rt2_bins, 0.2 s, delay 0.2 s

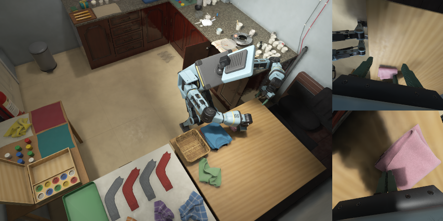R 535 16 782, -14 7 -99, -88 44 16, 4. L 430 283 908, 0 -34 -94, 100 0 0, 79. Base. Camera 1044 -974 2361, -49 27 -83, 45 89 3

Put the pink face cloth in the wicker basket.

0 127 122 133 128 126 117 255 128 128 128 128 128 128 71 128 128 128
